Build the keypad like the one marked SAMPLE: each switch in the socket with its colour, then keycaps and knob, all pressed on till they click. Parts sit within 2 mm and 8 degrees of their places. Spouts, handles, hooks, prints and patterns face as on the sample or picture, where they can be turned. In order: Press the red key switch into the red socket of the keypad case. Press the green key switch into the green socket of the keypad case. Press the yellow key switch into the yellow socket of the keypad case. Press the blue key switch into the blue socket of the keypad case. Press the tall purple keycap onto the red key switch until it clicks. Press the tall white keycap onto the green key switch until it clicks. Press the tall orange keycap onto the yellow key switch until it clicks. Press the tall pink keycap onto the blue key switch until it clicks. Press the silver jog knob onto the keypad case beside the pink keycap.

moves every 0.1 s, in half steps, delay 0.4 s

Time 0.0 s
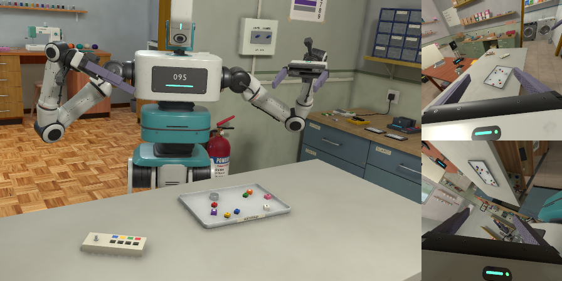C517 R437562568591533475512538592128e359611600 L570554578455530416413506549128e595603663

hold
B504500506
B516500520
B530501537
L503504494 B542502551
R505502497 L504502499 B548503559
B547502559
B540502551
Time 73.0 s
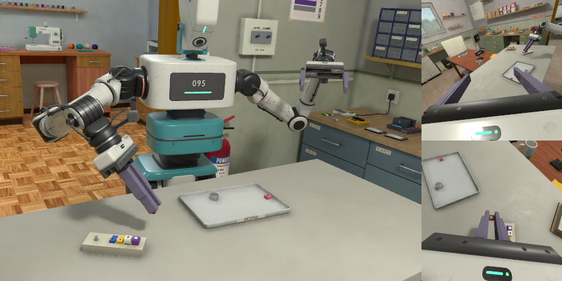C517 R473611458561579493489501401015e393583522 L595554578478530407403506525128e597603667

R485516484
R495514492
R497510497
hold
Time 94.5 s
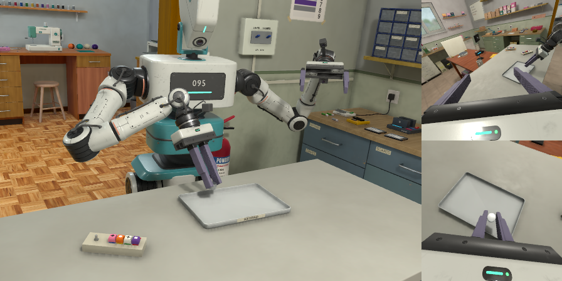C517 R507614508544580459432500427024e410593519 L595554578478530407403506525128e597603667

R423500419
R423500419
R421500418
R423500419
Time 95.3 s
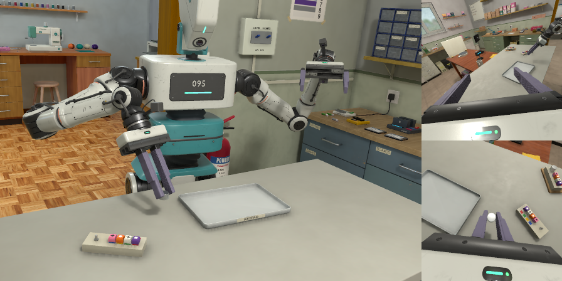C517 R476611476545580460432501426024e381584530 L595554578478530407403506525128e597603667

R437508434
R449510447
R460512458
R472514471
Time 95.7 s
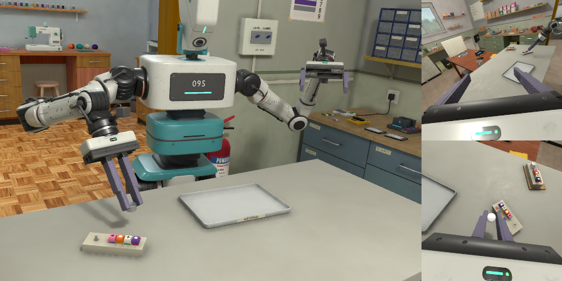C517 R457612456544580459432500427024e376581533 L595554578478530407403506525128e597603667

R483514481
R493514491
R498510499
R501506503
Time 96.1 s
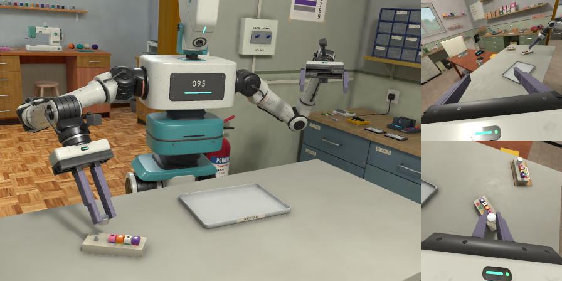C517 R448614446544580459432500427024e376581533 L595554578478530407403506525128e597603667

hold
hold
R500504500
R500510500502500501500e500498500
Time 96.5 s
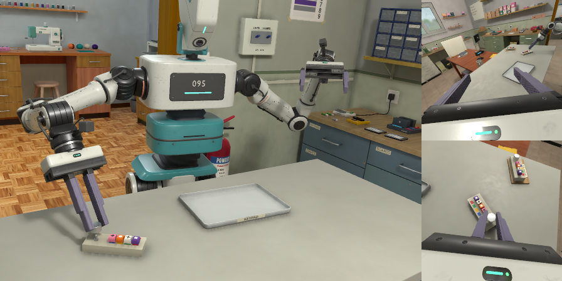C517 R445617443544580459432500427024e376582533 L595554578478530407403506525128e597603667

R499514502e497496501
R500512500
R499518502
R499526502502498501500
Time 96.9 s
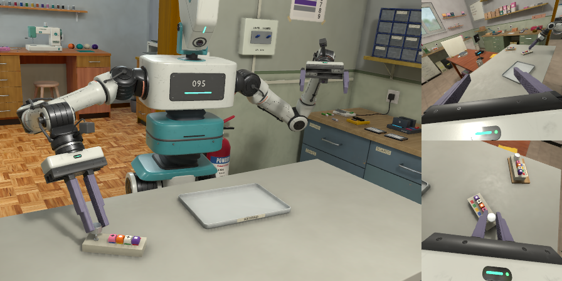C517 R445618444544580459432500427024e377582533 L595554578478530407403506525128e597603667

R496546505507498505500
R495562509512500509500
R495566509512500509500
hold
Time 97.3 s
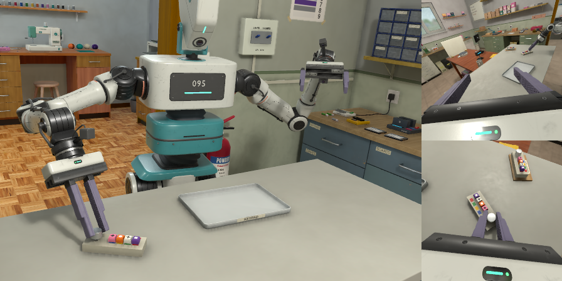C517 R445621444544580459432500427024e376582533 L595554578478530407403506525128e597603667

hold
R496544505507500505511
R497530503506500502500
R498516499502500501500
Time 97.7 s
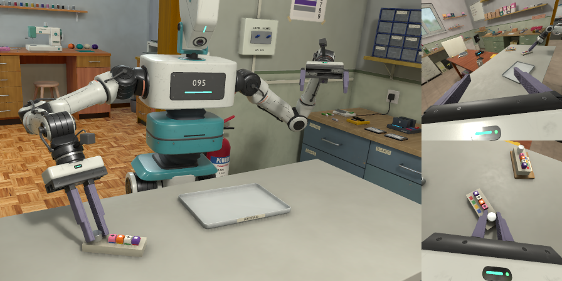C517 R445623444543581460432500427024e377583533 L595554579478530407403506525128e597603667

R499504496500500500500
R498500493500500500500
hold
hold
R502500501
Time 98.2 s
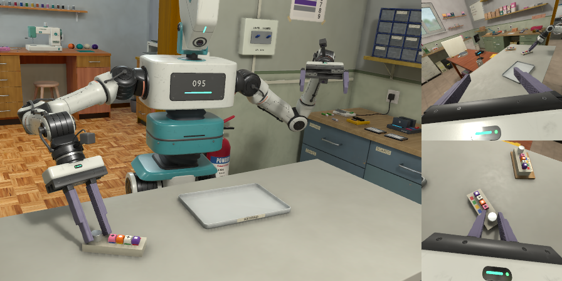C517 R445623444544580459432500427035e376583533 L595554578478530407403506525128e597603667

hold
hold
hold
R500476500500500500510
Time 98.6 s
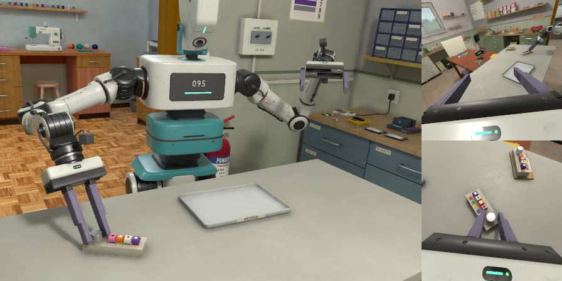C517 R445623443544580460432500427035e376583533 L595554578478530407403506525128e597603667

R499448502498500499540
R497428514497500497540
R496424528496500494540
R493428542493500491540
R492438552490500488540
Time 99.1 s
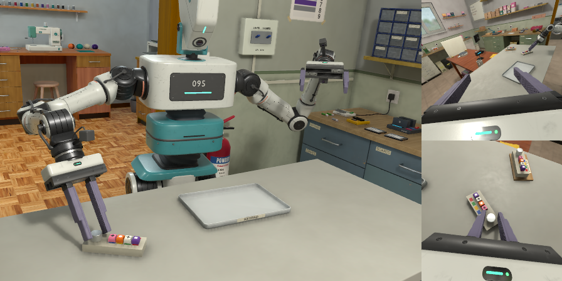C517 R445618443544580459432500426035e376582533 L595554578478530407403506525128e597603667

R492454550491500488540
R496472539493500491540
R501488522496500494540
R500498506501498498540
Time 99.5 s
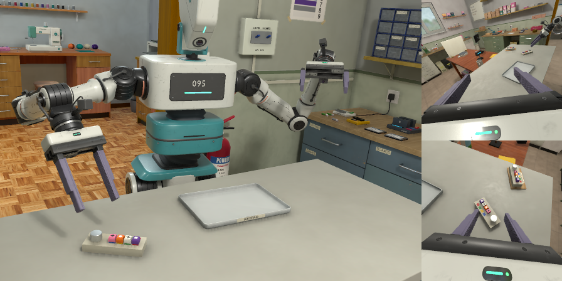C517 R444602452549574454432500427075e368575540 L595554578478530407403506525128e597603667

R500500500500498500532
R501500498500500500500
hold
hold
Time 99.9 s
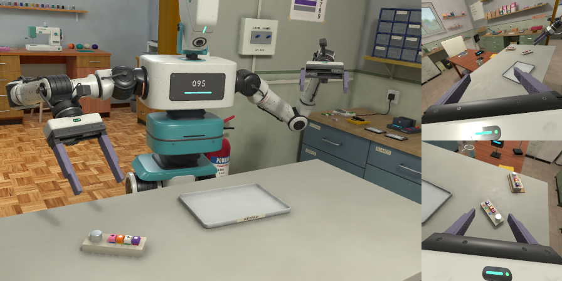C517 R444598458552571452432500427115e362569546 L595554578478530407403506525128e597603667

hold
hold
hold
hold
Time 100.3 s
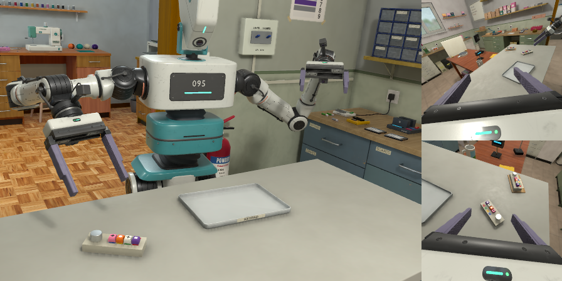C517 R444598457552571452432500427128e362569546 L595554578478530407403506525128e597603667

hold
hold
hold
hold
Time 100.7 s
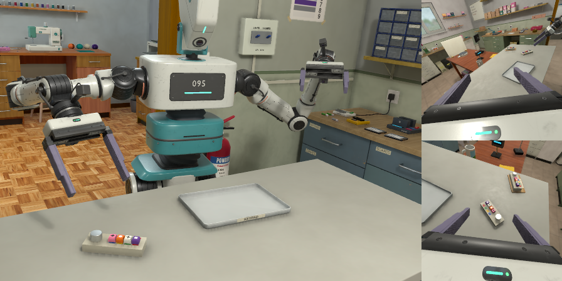C517 R444598457552571452432500427128e362570546 L595554578478530407403506525128e597603667

hold
hold
hold
hold
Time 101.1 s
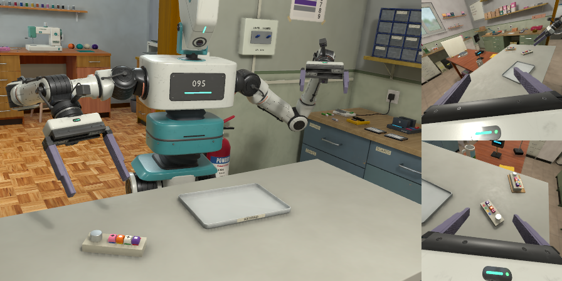C517 R444598457552571452432500427128e362570546 L595554578478530407403506525128e597603667

done
